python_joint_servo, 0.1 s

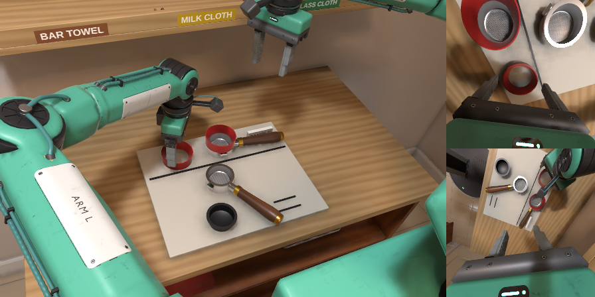R joints 115 25 -98 86 -67 94 118, 609 -88 313, -2 2 -100, 85 53 -1, 55. L joints 97 21 -112 79 101 -73 115, 668 98 58, -1 1 -100, -86 51 1, 97. Torso joints 556. Base. Camera 43 282 759, 61 -31 -73, -37 -93 8
right.servo_j([2.000, 0.437, -1.707, 1.498, -1.164, 1.644, 2.064])
right.gripper.move(0.055)
left.servo_j([1.701, 0.365, -1.957, 1.385, 1.759, -1.275, 2.004])
left.gripper.move(0.097)
torso.move(0.556)
base.move(0.000, 0.000, 0.000)

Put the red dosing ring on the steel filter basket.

left.servo_j([1.679, 0.359, -1.961, 1.376, 1.744, -1.260, 2.006])
